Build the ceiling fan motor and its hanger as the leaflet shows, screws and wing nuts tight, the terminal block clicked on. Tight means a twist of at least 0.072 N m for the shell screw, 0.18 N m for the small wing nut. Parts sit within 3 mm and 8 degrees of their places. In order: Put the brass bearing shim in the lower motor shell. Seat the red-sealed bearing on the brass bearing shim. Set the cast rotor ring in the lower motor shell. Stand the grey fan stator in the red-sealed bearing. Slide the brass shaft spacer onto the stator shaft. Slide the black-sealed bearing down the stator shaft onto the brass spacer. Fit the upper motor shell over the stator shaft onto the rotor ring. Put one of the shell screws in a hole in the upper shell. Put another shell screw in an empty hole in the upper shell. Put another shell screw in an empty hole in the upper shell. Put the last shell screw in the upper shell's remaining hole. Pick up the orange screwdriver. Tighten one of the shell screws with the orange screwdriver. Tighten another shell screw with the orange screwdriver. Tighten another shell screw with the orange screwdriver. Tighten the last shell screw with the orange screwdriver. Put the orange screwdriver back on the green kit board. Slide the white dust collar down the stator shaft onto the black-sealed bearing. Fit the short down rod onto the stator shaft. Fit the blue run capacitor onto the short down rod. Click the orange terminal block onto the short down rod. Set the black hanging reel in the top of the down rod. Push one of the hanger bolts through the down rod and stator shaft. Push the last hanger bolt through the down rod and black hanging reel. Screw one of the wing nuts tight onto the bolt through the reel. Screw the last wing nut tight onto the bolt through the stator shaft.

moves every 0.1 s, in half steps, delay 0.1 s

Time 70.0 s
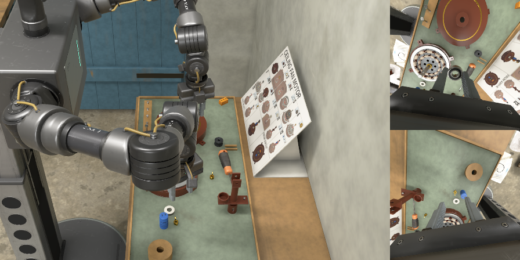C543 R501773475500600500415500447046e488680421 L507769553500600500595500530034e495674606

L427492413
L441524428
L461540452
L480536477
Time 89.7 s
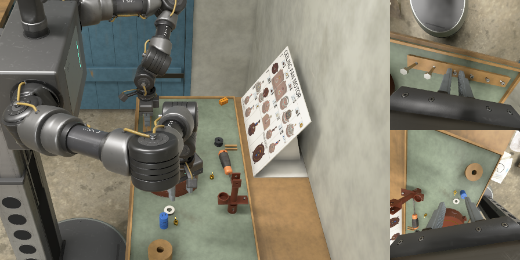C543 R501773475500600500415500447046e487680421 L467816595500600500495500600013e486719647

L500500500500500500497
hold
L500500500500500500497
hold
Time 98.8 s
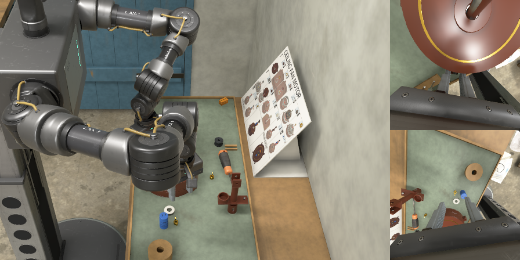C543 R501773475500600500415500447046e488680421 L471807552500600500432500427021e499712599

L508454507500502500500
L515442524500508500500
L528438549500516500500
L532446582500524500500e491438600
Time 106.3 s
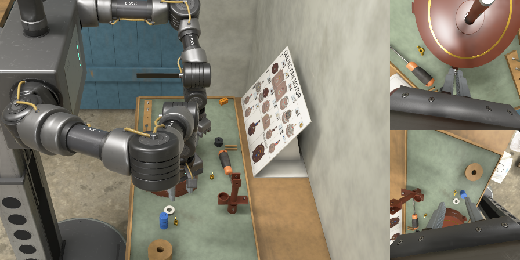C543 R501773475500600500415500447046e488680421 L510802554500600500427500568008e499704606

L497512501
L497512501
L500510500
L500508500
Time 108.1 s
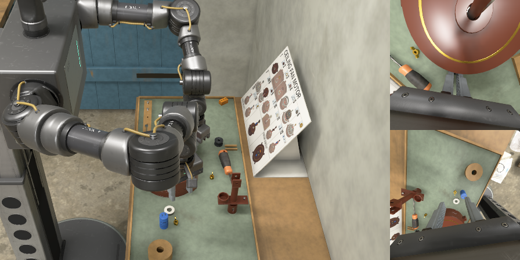C543 R501773475500600500415500447046e488680421 L510808554500600500427500568013e499708605

hold
L500494500
L499486502
L499472504
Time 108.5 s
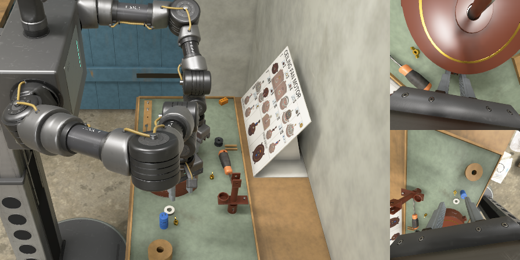C543 R501774475500600500415500447046e488680421 L510808554500600500427500568021e499707606

L502456507500502500500
L503440522500506500500
L500430546500510500500
L487434572500516500500
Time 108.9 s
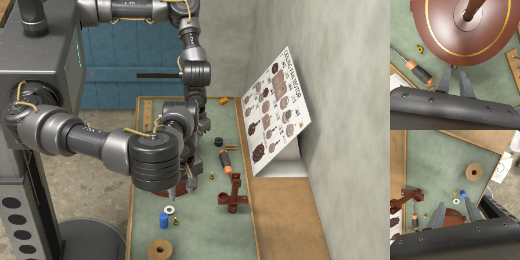C543 R501774475500600500415500447046e488680421 L510797557500600500429500570021e499698612

L473444596500520500500e477446591
L457462608499520502500e469456603
L443476612499520502500
L433490609502522501500
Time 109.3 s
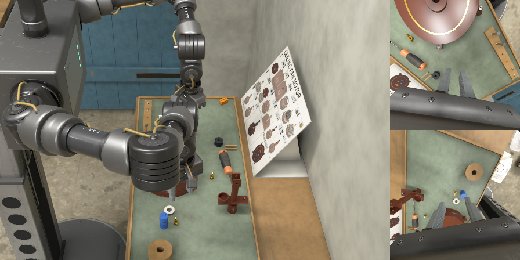C543 R501773475500600500415500447046e488680421 L503787577500600499439501579021e493689634

L428502607502522501500
L423512601500520500500
L418522598499520502500
L417534587501522503500
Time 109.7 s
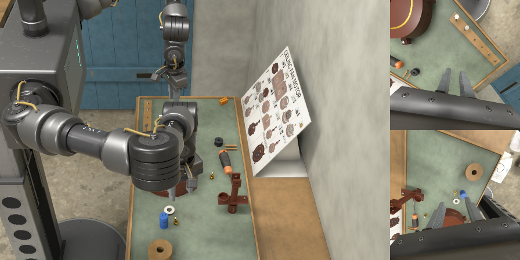C543 R501774475500600500415500447046e488680421 L488788600500600499452501588021e481691656

L417548574502522501500e449538566
L423560555502518501500
L435568534500516500500
L455562517500512500500
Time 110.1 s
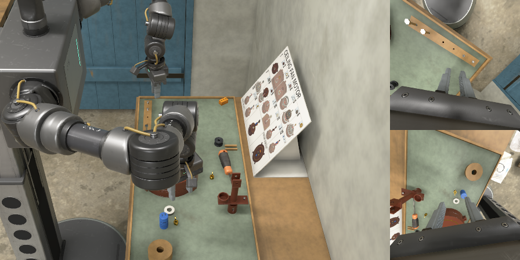C543 R501773475500600500415500447046e488680421 L471799614500600500466500594021e471702668

L477542505
L491524501
hold
hold
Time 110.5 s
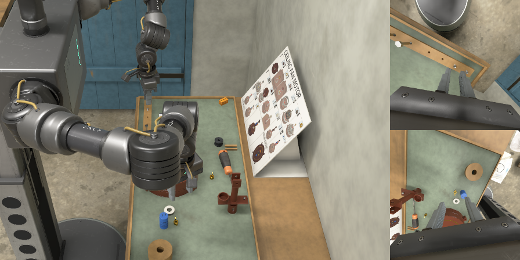C543 R501773475500600500415500447046e488680421 L466807616500600500469500595021e470708669

hold
hold
L501504498500510500500
L501510498500522500500
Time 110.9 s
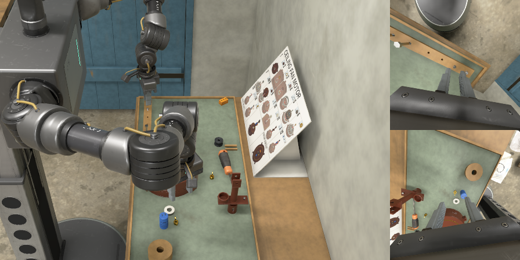C543 R501773475500600500415500447046e488680421 L466807615500600500472500596021e470708669

L501520498500530500500
L503528499500534500500
L501534498500526500500
L500530500500514500500e491536503
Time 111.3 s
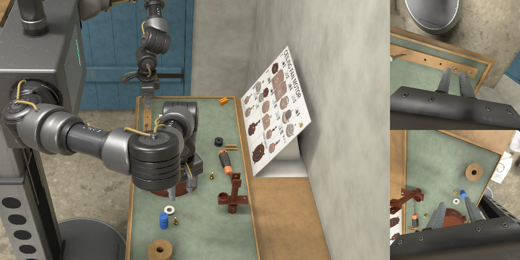C543 R501773475500600500415500447046e488680421 L467813615500600500493500600021e470713668

L500522500500506500500
L500512500
L500504500
hold
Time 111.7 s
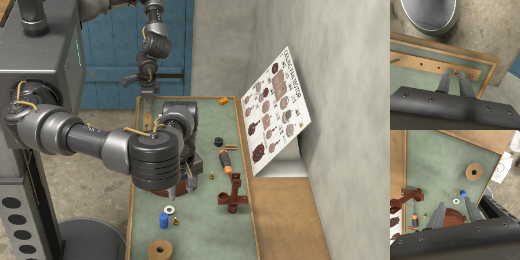C543 R501773475500600500415500447046e488680421 L467816615500600500496500600021e469717668

hold
L500500500500500500497
hold
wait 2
L498500499500500500497
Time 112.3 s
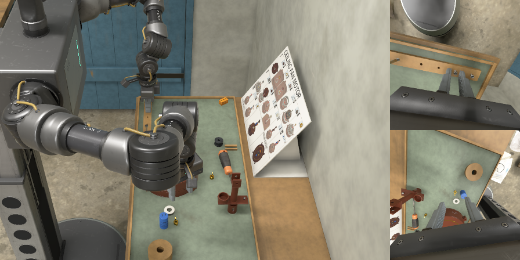C543 R501773475500600500415500447046e488680421 L467816615500600500496500600018e469717669

hold
L500500500500500500497
hold
L500500500500500500497
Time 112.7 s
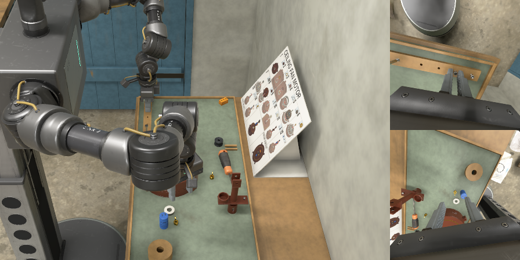C543 R501773475500600500415500447046e488680421 L467816615500600500496500600012e469717669

hold
L500500500500500500497
hold
L500496500
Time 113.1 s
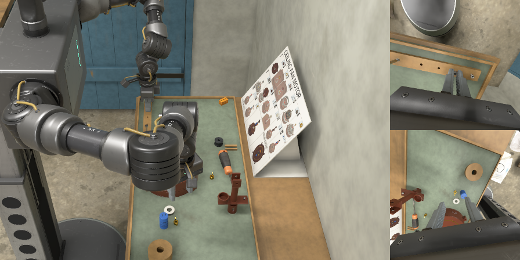C543 R501773475500600500415500447046e488680421 L467816615500600500496500600008e469717669

L500492500
L500486500
L500478500
L503464490500504500500
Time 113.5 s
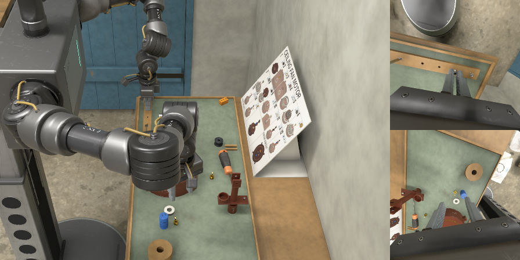C543 R501773475500600500415500447046e488680421 L467813615500600500496500600008e469715669

L509446478500508500500
L519436456500514500500
L530432432500520500500
L540436414500522500500
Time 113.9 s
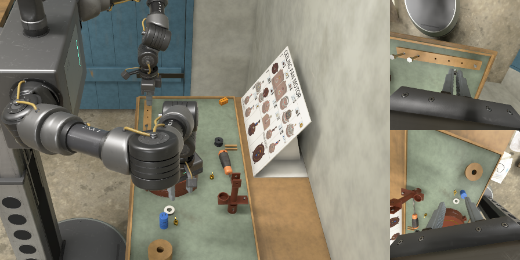C543 R501773475500600500415500447046e488680421 L470801606500600500505500600008e478706661

L545446401500522500500e574446396
L547456393500522500500
L548464391502524501500
L550472392500524500500
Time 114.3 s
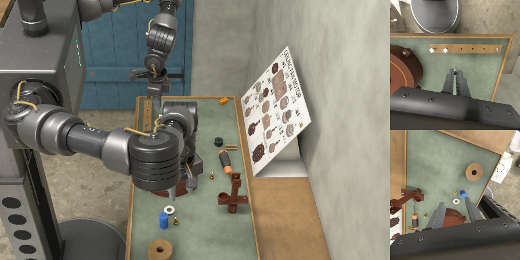C543 R501774475500600500415500447046e488680421 L480791585500600500522500598008e492696638

L550476390498524499500
L550482390498522499500
L549484388500522500500e522484392
L549488388500522500500e516486392
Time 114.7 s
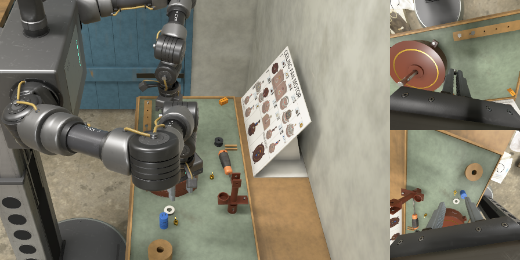C543 R501773475500600500415500447046e488680421 L491787561500600500538500592008e498693615

L551494386498524499500e509494394
L551500388498524499500
L550506390499522497500
L550518392499522497500
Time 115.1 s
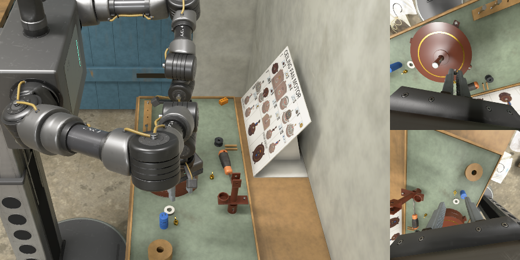C543 R501774475500600500415500447046e488680421 L502786537500600500554500584008e499692592

L546532395498522499500
L541546412498522499500
L532556435501518498500
L521554461499512497500
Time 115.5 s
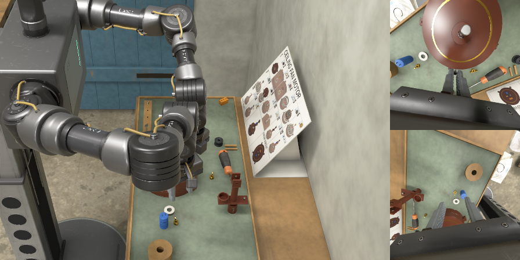C543 R501774475500600500415500447046e488680421 L510795517499600500566500575008e495700571

L510540482499506497500
L503522499
hold
L501502503
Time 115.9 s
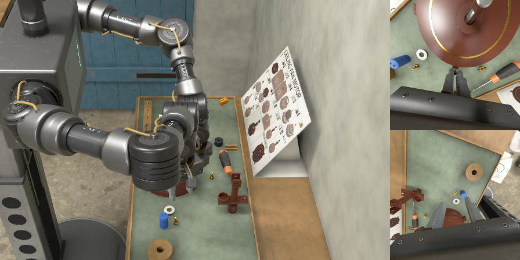C543 R501773475500600500415500447046e488680421 L511800515500600500568500573008e494704567

hold
hold
hold
hold
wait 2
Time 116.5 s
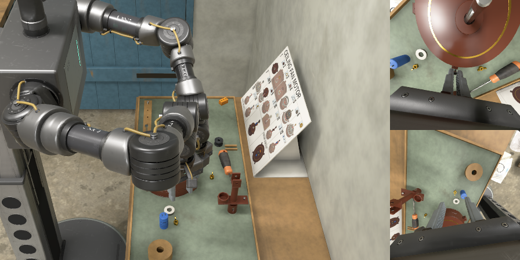C543 R501773475500600500415500447046e488680421 L511801515500600500568500573008e494704567

L500502500
L500504500
L500508500
L500510500
L498510499
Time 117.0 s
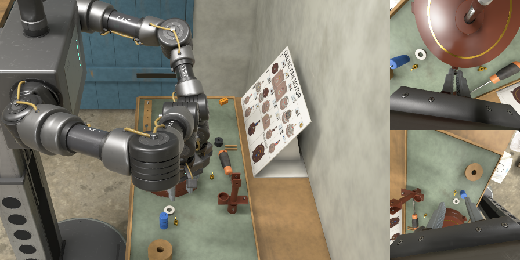C543 R501773475500600500415500447046e488680421 L511802515500600500568500573008e494705567

L500510500
L500510500
L500510500
L500510500
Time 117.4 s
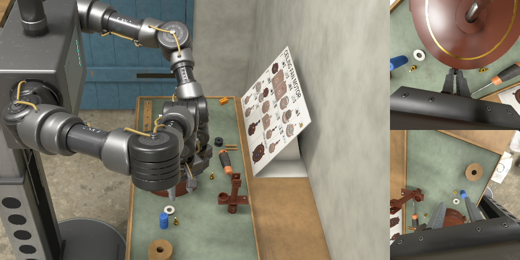C543 R501773475500600500415500447046e488680421 L511804515500600500568500573008e493706566

L500510500
L500510500
L499508502
L499508502
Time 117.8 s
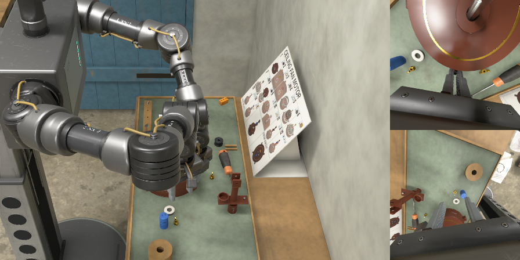C543 R501773475500600500415500447046e488680421 L511806515500600500568500573008e493708566

L500508500
L500508500
L500506500
L500504500
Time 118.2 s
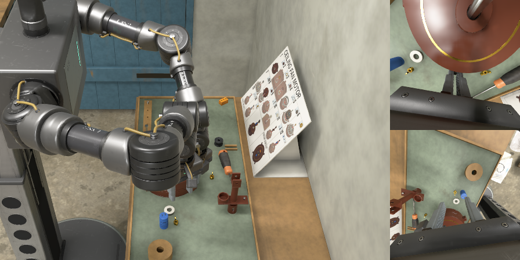C543 R501773475500600500415500447046e488680421 L511808515500600500568500573008e493709566

hold
hold
L500500500500500500513
hold
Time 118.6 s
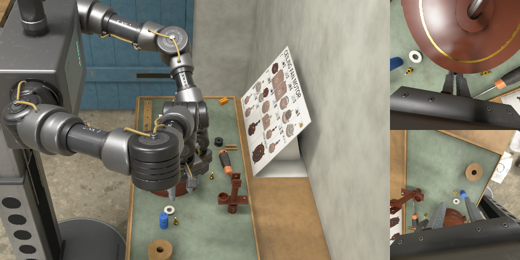C543 R501773475500600500415500447046e488680421 L511808515500600500568500573009e493709566

hold
hold
hold
L499492502
L499480502
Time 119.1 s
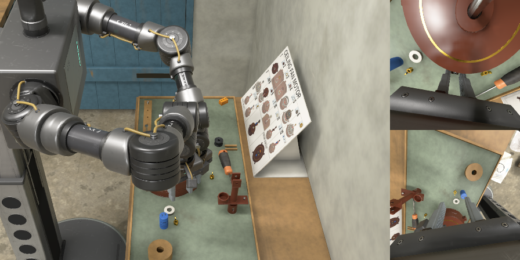C543 R501774475500600500415500447046e488680421 L511808515500600500568500573021e493709566

L501462504
L502446513500502500500
L505436535500506500500
L503430562500510500500
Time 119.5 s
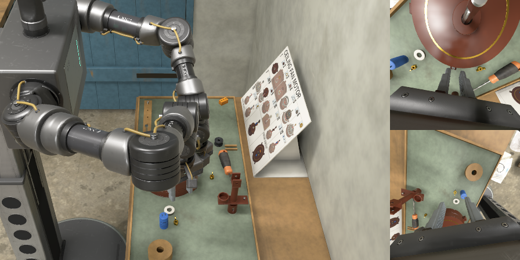C543 R501774475500600500415500447046e488680421 L512797518500600500569500572021e495701571

L494440591500512500500e520438595
L483450610499514502500
L473466622501514503500
L465476623502514501500
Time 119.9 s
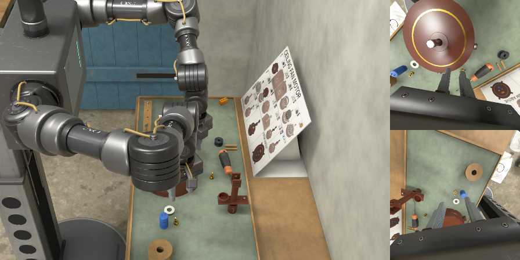C543 R501773475500600500415500447046e488680421 L509787540501600499576500565021e499690594

L458484623502516501500
L456490622499516502500
L454496624499514502500e479484617
L452502623501514503500
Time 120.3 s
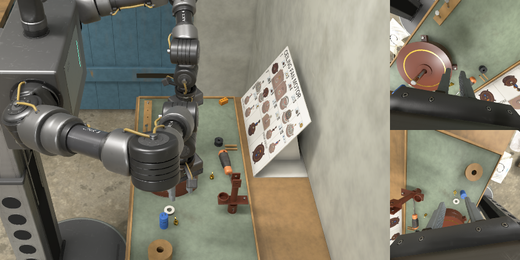C543 R501773475500600500415500447046e488680421 L500784566501600499583500556021e496686620

L448504622502514501500
L446508621502514501500
L443514618501516503500
L442518614499516502500e441512611
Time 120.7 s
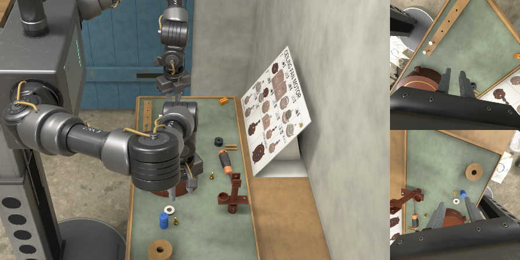C543 R501774475500600500415500447046e488680421 L489786591500600500588500547021e488686644

L440524613500514500500e433518609
L439530611500514500500e425524602
L434542601502514501500e420548598
L434552588502514501500e414572592
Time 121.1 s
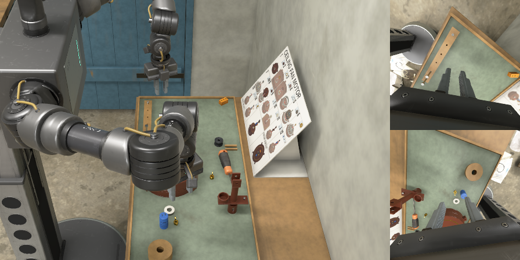C543 R501774475500600500415500447046e488680421 L476792614500600499593500537021e472692667

Re500502500 L441562567502512501500e425570570
L452564545500510500500e446564544
Re502498501 L470552522e469552524
L487534506502502501500e484540510
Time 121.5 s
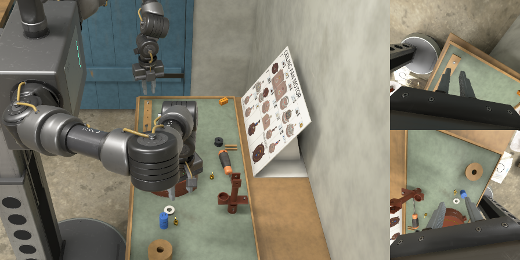C543 R500774475500600500415500447046e487681421 L466805625500600500595500530021e459707678

L497514501e495520503
L497508501500500500500e497506501
Le497498503
hold
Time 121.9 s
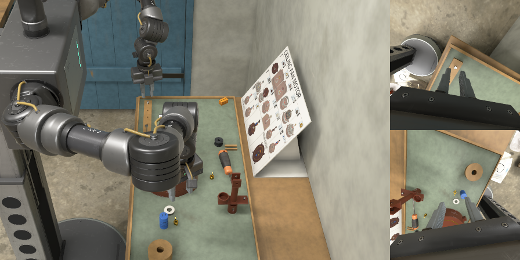C543 R501773475500600500415500447046e488680421 L466807625500600500595500530021e458709678

hold
hold
hold
hold
L501504498500510500500
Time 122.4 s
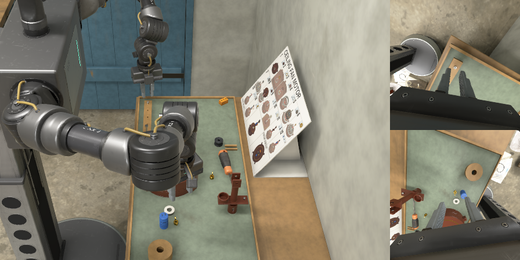C543 R501774475500600500415500447046e488680421 L466807625500600500595500530021e458709678

L501508498500520500500
L501520498500530500500
L501528498500534500500
L501532498500526500500
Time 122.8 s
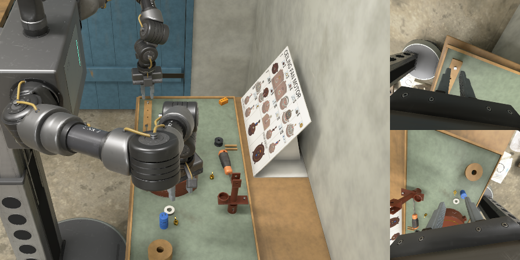C543 R501773475500600500415500447046e488680421 L466811625500600500599500511021e459712678

L500532500500514500500
L500522500500506500500
L500510500
L501504498
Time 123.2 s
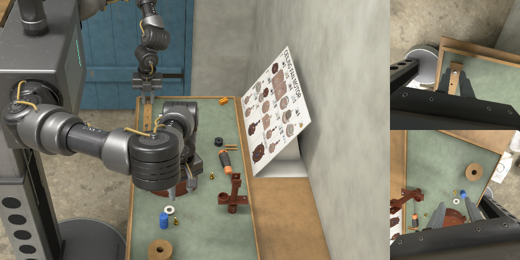C543 R501773475500600500415500447046e488680421 L466816625500600500600500504021e459715677

hold
L500500500
hold
L500500500500500500497
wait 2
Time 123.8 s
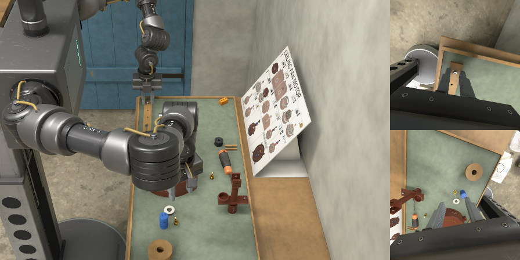C543 R501773475500600500415500447046e488680421 L466816625500600500600500504021e459715677

L500498500500500500497
hold
L500500500500500500497
hold
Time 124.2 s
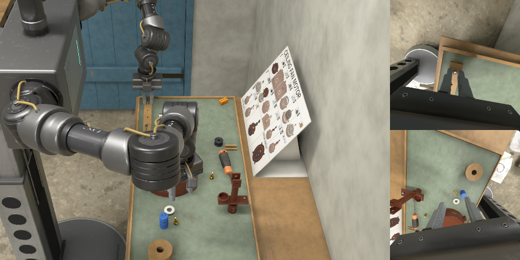C543 R501773475500600500415500447046e488680421 L466816625500600500600500504012e459715677

L500500500500500500497
hold
L500500500500500500497
hold
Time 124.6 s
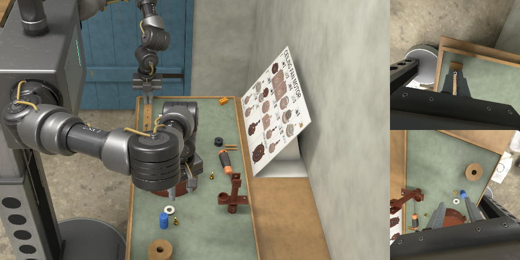C543 R501773475500600500415500447046e488680421 L466816625500600500600500504008e459715677

hold
L498498499
L498496499
L500490500
L502480501
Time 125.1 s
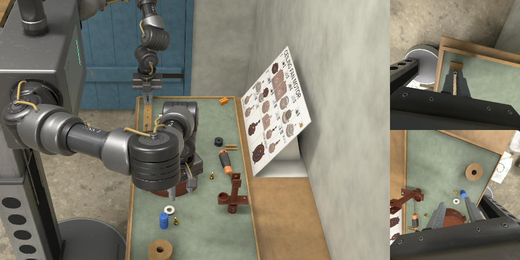C543 R501773475500600500415500447046e488680421 L466815625500600500600500504008e459715677

L503470497500502500500
L512454483500506500500
L524440466500510500500e544454474
L532434441500516500500
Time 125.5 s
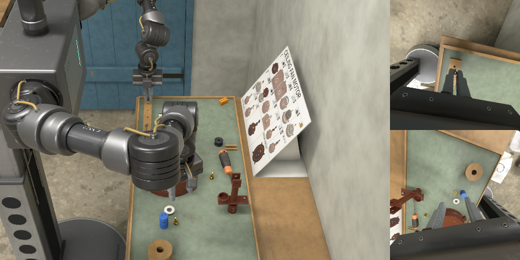C543 R501773475500600500415500447046e488680421 L468807622500600500600500501008e463708675

L535434417500522500500
L531442397501524503500
L526452387501522503500
L520462380500522500500e587462373
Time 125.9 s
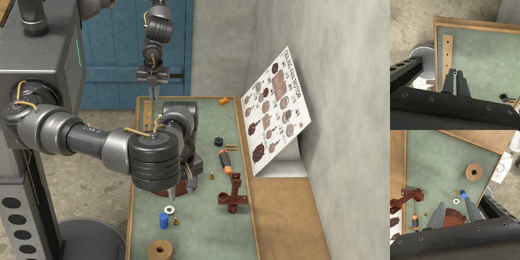C543 R501773475500600500415500447046e488680421 L474795604500600500599500486008e482699655

L516468379500524500500
L515474377500522500500
L511478373498522499500e547462362
L509482375498522499500e533458359
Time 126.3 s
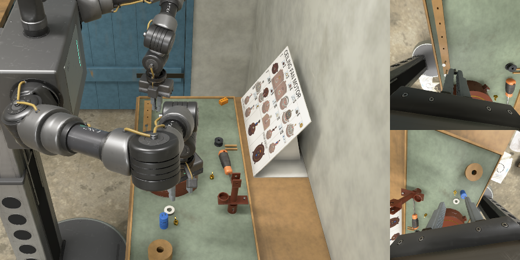C543 R501773475500600500415500447046e488680421 L478788578500600500595500470008e496692626

L507486374500524500500e523474364
L503492373500524500500e514494372
L501498374498522499500e505502380
L498504375497522501500e496508381
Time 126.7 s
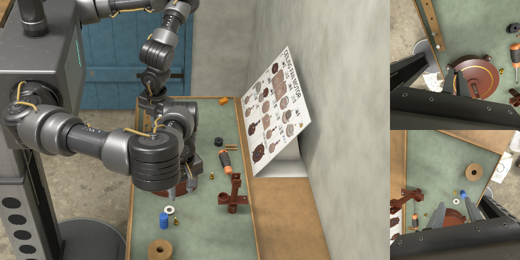C543 R501773475500600500415500447046e488680421 L479786551500600501589500454008e499689597

L494510376498522499500
L486524382498522499500
L479538388498524499500e481544397
L477550415500520500500e479556415
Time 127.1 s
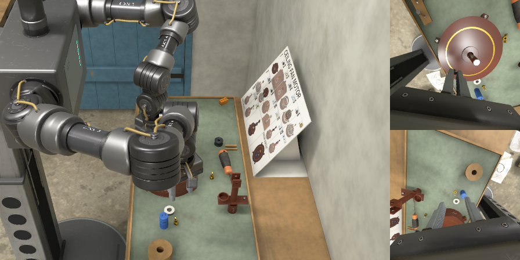C543 R501774475500600500415500447046e488680421 L477789525499600500580500440008e495694573

Re499500502 L477556442501514498500e480552437
L485546470499510497500
L493528489
L496514499
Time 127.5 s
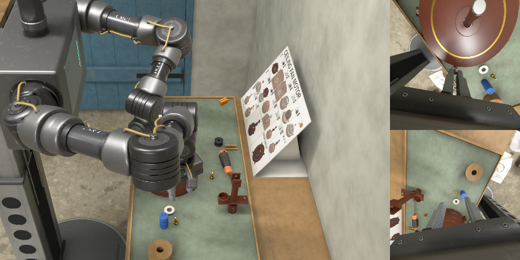C543 R501774475500600500415500447046e488680421 L473799514500600500573500432008e492703564

hold
hold
hold
hold
